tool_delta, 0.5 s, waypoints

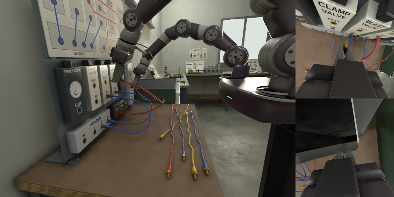R -101 161 989, -47 88 -9, 20 21 96, 12. L -127 65 587, -40 88 26, 20 -20 96, 12. Base. Camera 330, -1 25 97, 100 4 0

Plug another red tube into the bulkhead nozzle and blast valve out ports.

R499501500500500500513 L500500499500500500489 B499500500
